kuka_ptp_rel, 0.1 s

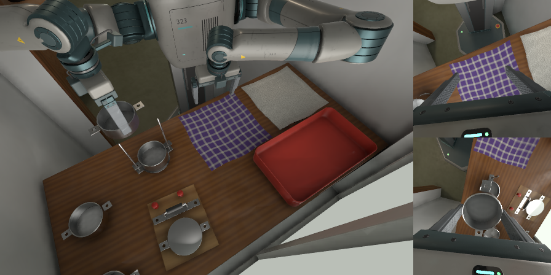R joints 134 62 -106 127 119 -97 133, 421 -322 1062, 1 -1 -100, 93 36 0, 101. L joints 101 14 -89 129 113 -81 113, 319 -6 931, -23 0 -97, 0 100 0, 128. Torso joints 599. Base. Camera 837 -171 1527, -50 12 -86, 29 96 -3

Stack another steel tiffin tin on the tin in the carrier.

R: PTP_REL {A1 -0.10, A2 -0.32, A3 0.17, A4 0.08, A5 0.11, A6 0.17, A7 0.37}
R: GRIP(90.9)
